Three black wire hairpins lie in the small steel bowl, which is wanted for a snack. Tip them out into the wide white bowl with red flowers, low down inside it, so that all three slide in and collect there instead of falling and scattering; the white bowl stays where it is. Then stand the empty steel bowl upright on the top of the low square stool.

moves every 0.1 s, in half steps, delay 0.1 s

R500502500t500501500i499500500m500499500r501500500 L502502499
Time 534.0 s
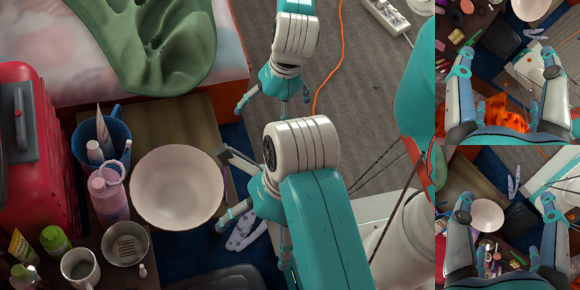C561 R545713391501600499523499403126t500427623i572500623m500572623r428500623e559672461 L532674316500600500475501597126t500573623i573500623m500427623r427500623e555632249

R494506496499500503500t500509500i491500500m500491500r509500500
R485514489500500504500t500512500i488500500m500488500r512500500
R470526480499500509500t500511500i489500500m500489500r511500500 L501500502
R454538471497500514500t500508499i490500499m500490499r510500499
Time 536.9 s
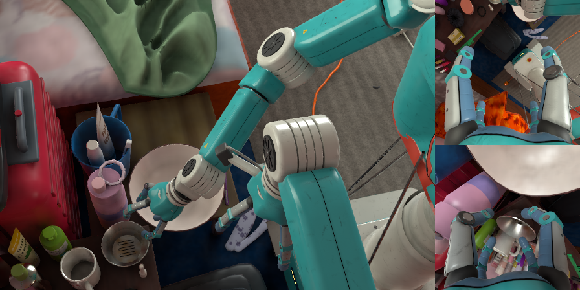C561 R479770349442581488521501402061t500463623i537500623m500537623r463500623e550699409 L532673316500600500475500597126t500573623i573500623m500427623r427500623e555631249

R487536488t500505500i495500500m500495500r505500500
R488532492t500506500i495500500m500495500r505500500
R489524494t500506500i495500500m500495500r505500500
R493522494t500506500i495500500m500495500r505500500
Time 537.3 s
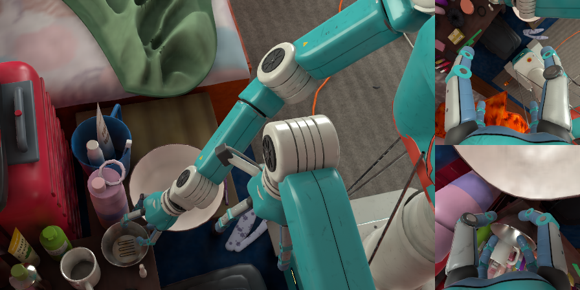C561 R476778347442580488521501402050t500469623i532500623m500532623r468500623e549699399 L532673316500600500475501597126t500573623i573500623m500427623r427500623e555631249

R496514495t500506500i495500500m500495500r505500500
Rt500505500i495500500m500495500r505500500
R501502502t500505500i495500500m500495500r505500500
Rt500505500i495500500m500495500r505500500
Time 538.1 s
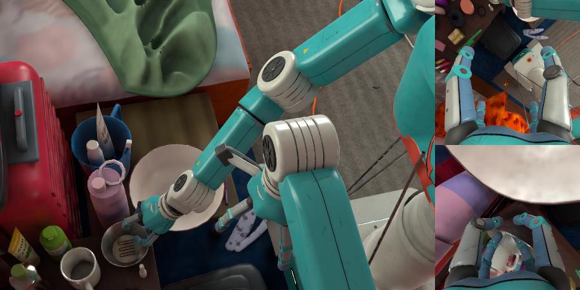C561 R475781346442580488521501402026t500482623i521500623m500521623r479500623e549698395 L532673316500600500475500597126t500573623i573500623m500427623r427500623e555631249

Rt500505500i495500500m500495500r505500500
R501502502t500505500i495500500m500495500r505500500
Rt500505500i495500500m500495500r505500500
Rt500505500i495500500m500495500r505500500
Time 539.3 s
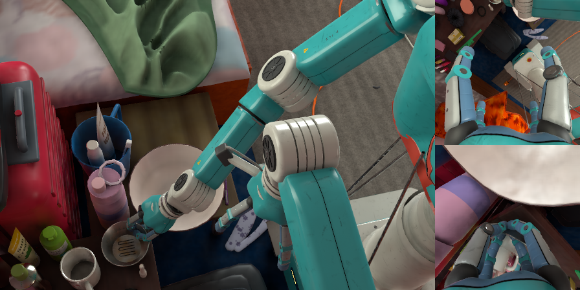C561 R475781347442580488521501402001t500494624i508500623m500509623r491500623e550698395 L532673316500600500475500597126t500573623i573500623m500427623r427500623e555631249

R503500501m500462461r539500461
R503492501500498500500
R504480505t500531473
R513470510501494497500
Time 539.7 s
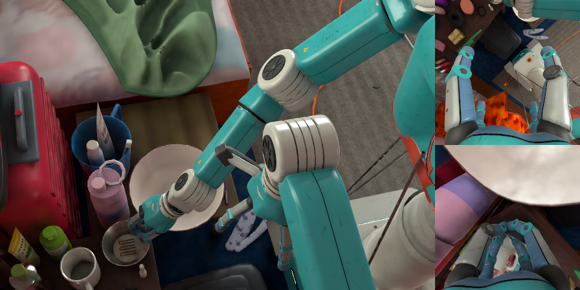C561 R476780347442580488521501402000t500495623i507500623m500508623r492500623e550699396 L532673316500600500475500597126t500573623i573500623m500427623r427500623e555632249

R522468517501492497500
R527472524501490497500
R528478525503488497500
R522486521504490498500
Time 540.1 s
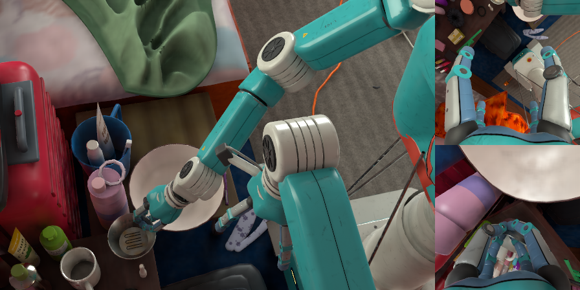C561 R480774350444582486527502404000t500495623i507500623m500508623r492500623e550699409 L532673316500600500475500597126t500573623i573500623m500427623r427500623e555631249

R515494515502492499500
R507498508
hold
hold
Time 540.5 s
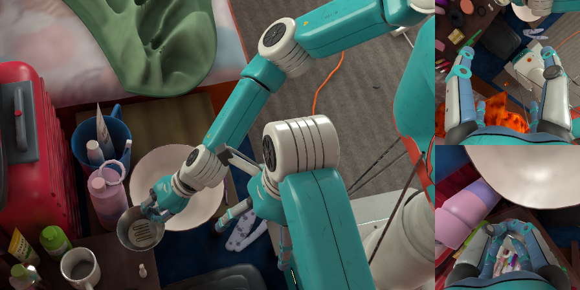C561 R483771353446582484532503405000t500495623i507500623m500508623r492500623e550698416 L532673316500600500475500597126t500573623i573500623m500427623r427500623e555631249

hold
hold
R508496510502496499500
R515492522504490498500
R521492537506484498500
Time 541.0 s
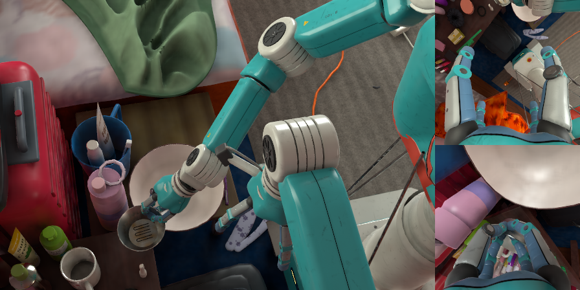C561 R484771354446583484533503406000t500495623i507500623m500508623r492500623e551698417 L532673316500600500475500597126t500573623i573500623m500427623r427500623e555631249

R525492546507478495500
R523490556508472494500
R514490561510466494500
R506494562512464493500
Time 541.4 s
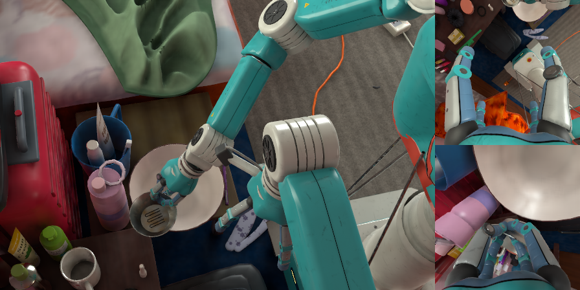C561 R488769363451585480548507412000t500495623i507500623m500508623r492500623e550694429 L532673316500600500475500597126t500573623i573500623m500427623r427500623e555631249

R499496561512466493500
R495498556515466494500i462499459m500462462r538499462
R490500554516466496500
R488502550517466495500
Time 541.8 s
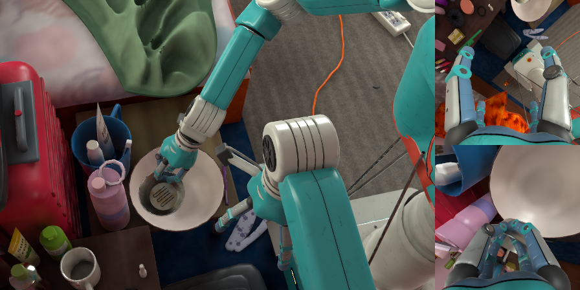C561 R489768376461589477569512429000t500495623i507500623m500508623r492500623e546684438 L532673316500600500475501597126t500573623i573500623m500427623r427500623e555631249

R488504544518466497500
R485506538519468499500
R488508533519468499500
R487510527522468500500
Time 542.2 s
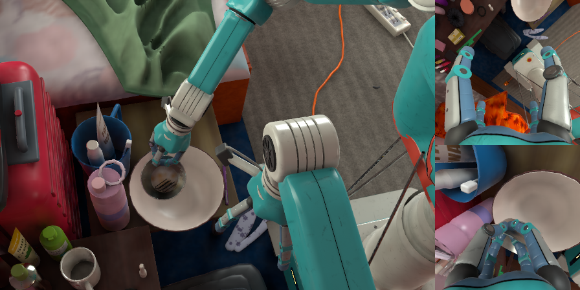C561 R486769386468593481585519450000t500495623i507500623m500508623r492500623e542676440 L532673316500600500475500597126t500573623i573500623m500427623r427500623e555631249

R489512522522470502500i462499459r538499462
R491514515523470504500i462499459r538499462
R491514510524470505500i462499459r538499463
R494516507525472507500i462499459r538499463
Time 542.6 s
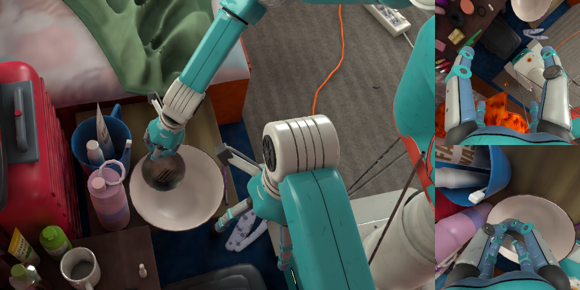C561 R484771391471595489593526474000t500495623i507500623m500508623r492500623e539675436 L532673316500600500475501597126t500573623i573500623m500427623r427500623e555631249

R496516502525474509500i462499459r538499463
R498516496525474509500t500531472i462499458r538499462
R498518494526474511500i462499458r538498462
R499516492525474514500i462499458r538498462
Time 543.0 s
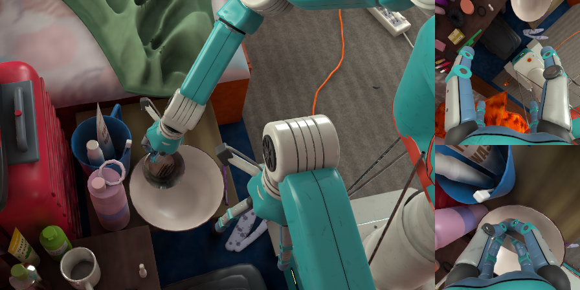C561 R483775392466594500594534500000t500495623i507500623m500508623r492500623e537676431 L532673316500600500475501597126t500573623i573500623m500427623r427500623e555631249

R501514487523476514500i462499458r538498462
R502514484524476516500i462499458r538498462
R504514483525476518500i462498458r538498462
R507512484525478518500i462498458r538498462
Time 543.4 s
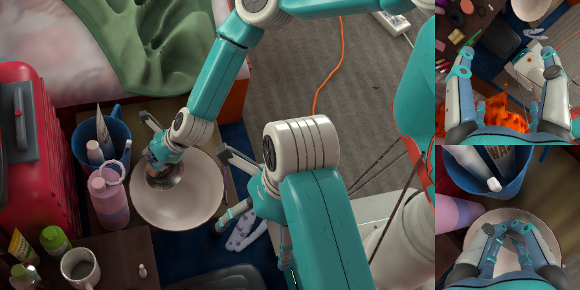C561 R482778389455589509588541524000t500495623i507500623m500508623r492500623e537679426 L532673316500600500475500597126t500573623i573500623m500427623r427500623e555631249

R508508484524480521500i462498458r538498462
R510506481522480523500i462498458r538498462
R513508479522480523500i462498458r538498463
R516506481522482523500i462498458r538498463
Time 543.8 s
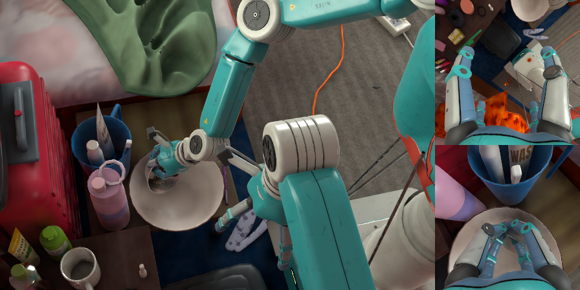C561 R483779386440579516575548545000t500495623i507500623m500508623r492500623e538684420 L532673316500600500475500597126t500573623i573500623m500427623r427500623e555631249

R518504482523484525500i462498458r538498463
R520504481524486527500i462498458r538498463
R520504481523488530500i462498458r538498463
R523504482523490530500i462498458r538498463
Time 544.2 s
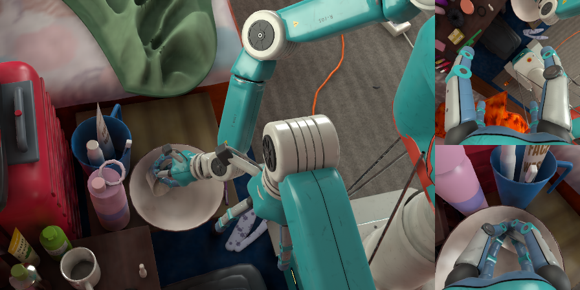C561 R487780382425563520559551562000t500495623i507500623m500508623r492500623e542690414 L532673316500600500475501597126t500573623i573500623m500427623r427500623e555631249

R525504481521490530500i462498458r538498463
R527506480521492530500i462498458r538498463
R525506483520492528500i462498458r538498463
R524506486518494527500i462498458r538498463
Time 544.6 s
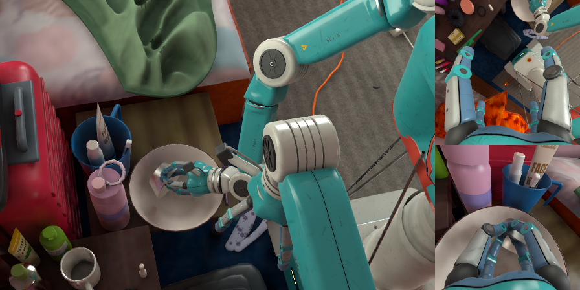C561 R491780378412541522543552574000t500495623i507500623m500508623r492500623e548698405 L532673316500600500475501597126t500573623i573500623m500427623r427500623e555631249

R519504488514496524500i462498457r538498463
R515504489511498517500i462498457r538498463
R510504494506498510500i462498457r538498463
R506502498502498506500i462498457r538498463
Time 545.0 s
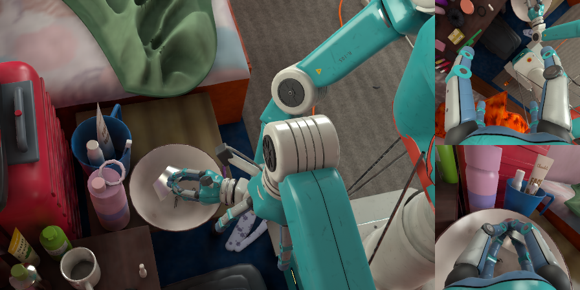C561 R495780375405523522531550581000t500495623i507500623m500508623r492500623e558705396 L532673316500600500475500597126t500573623i573500623m500427623r427500623e555631249

Ri462498457r538498463
Ri462498457r538498463
R502502499i462498457r538498463
Ri462498457r538498463
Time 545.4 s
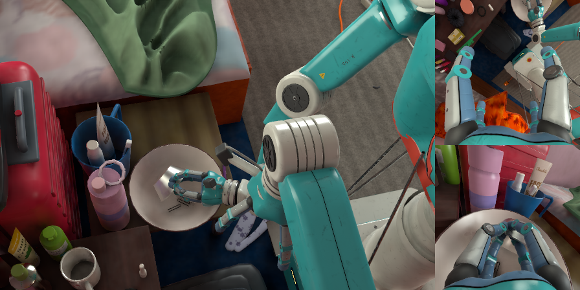C561 R496780375405521522529549582000t500495623i507500623m500508623r492500623e559705394 L532673316500600500475500597126t500573623i573500623m500427623r427500623e555631249

R498498501498504496500i462498457r538498463
R494494502494506492500i462498457r538498463
R492486506490510487500i462498457r538498463
R492482506488514481500i462498457m501462463r538498464
